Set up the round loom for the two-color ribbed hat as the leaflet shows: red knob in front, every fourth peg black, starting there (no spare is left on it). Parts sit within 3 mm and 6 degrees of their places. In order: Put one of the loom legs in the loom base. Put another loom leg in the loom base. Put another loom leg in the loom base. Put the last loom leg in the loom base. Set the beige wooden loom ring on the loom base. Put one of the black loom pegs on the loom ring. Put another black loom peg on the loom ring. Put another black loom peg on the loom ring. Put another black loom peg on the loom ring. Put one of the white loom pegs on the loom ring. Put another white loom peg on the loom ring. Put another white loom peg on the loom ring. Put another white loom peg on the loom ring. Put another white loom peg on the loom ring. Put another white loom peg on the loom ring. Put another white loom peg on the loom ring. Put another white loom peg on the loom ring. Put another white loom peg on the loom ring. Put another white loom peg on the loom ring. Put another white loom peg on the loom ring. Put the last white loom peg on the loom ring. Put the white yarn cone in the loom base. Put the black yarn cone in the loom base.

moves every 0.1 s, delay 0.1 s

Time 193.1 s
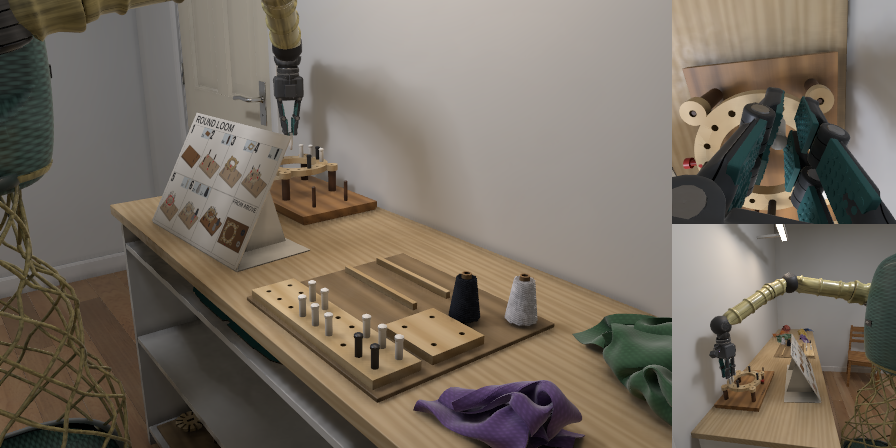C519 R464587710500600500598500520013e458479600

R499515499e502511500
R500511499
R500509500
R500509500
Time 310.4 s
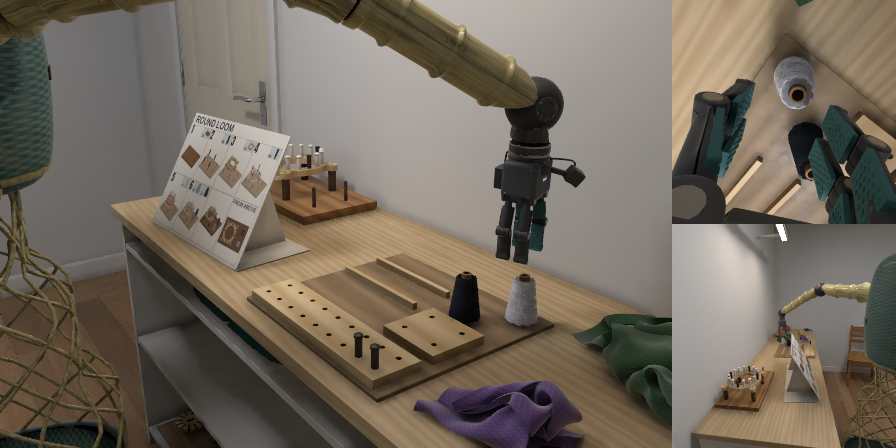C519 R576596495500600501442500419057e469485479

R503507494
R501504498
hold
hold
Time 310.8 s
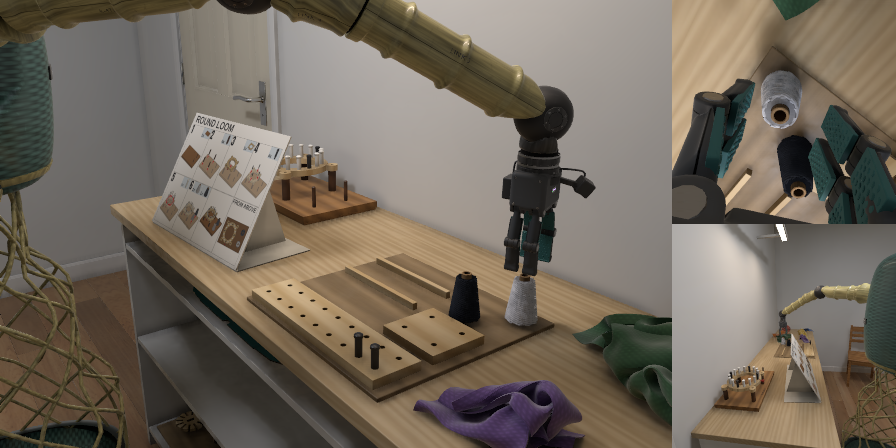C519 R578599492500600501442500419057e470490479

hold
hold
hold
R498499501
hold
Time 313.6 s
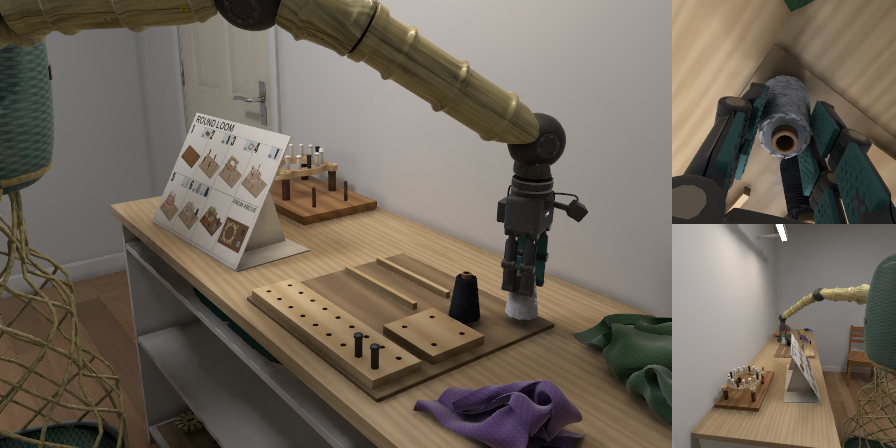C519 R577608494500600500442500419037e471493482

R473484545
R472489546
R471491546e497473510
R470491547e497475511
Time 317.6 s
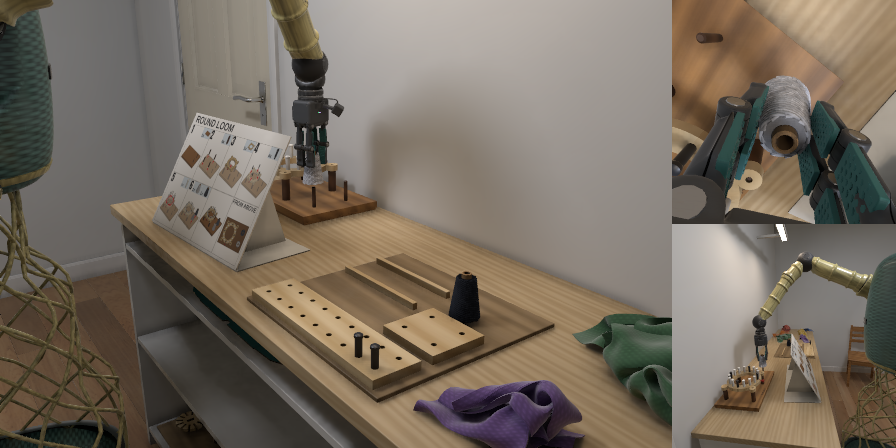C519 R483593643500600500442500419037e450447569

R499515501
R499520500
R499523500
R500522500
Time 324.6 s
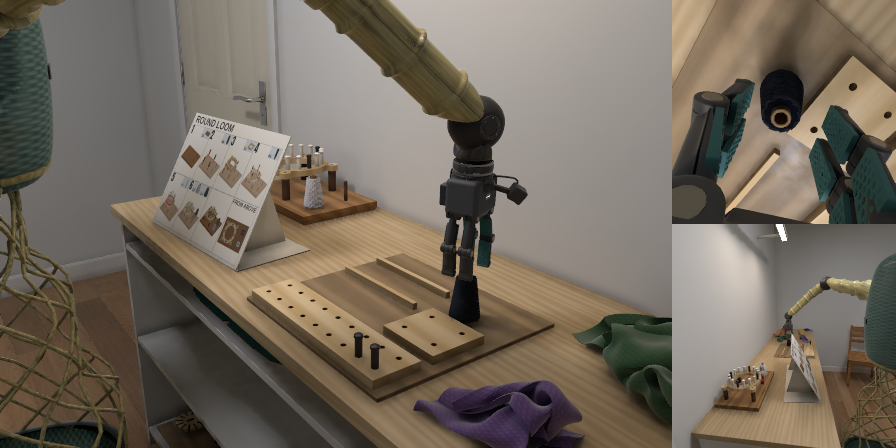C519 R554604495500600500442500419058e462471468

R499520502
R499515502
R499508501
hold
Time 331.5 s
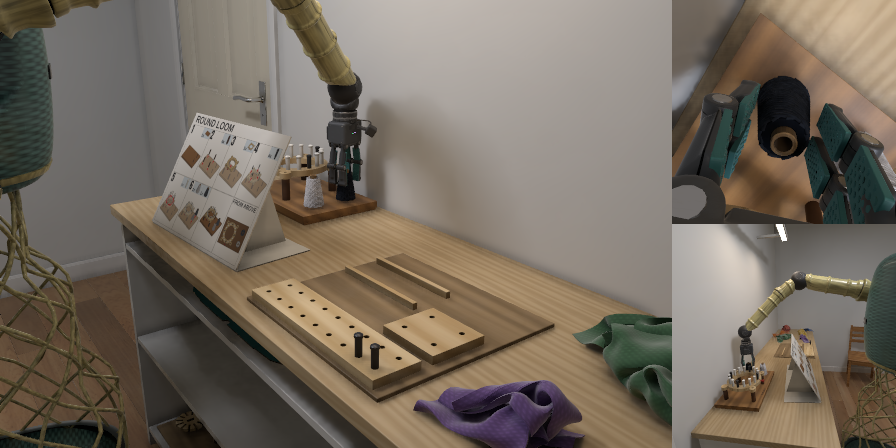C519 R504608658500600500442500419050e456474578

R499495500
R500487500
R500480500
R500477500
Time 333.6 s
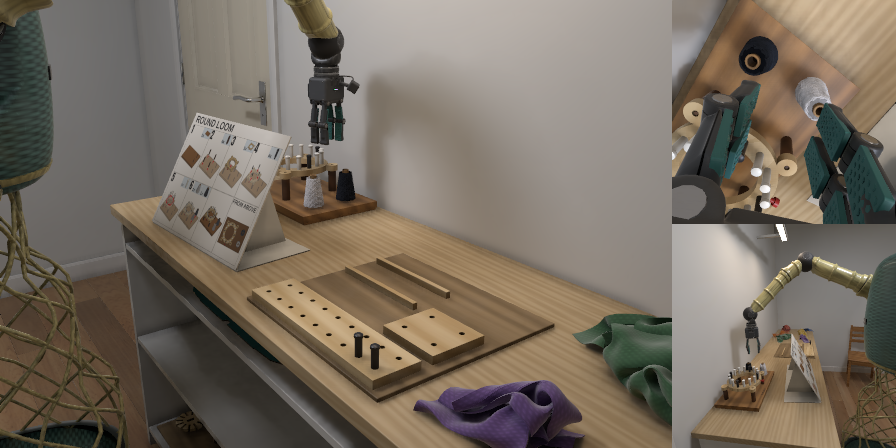C519 R493580652500600500442500419050e449446569

done
